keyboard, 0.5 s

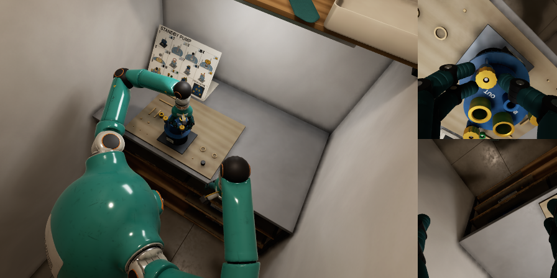R 123 786 296, 0 100 0, -49 0 87, 126, tips 0 -75 146, 12 74 147, -12 74 147. L -25 960 732, 0 100 1, -99 1 -12, 23, tips 0 20 145, 12 -21 147, -12 -17 146. Base. Camera 1145, 9 82 57, 99 -11 0

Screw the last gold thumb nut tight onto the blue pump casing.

L> d1 s2 q64 x1 middle 0 1 -1
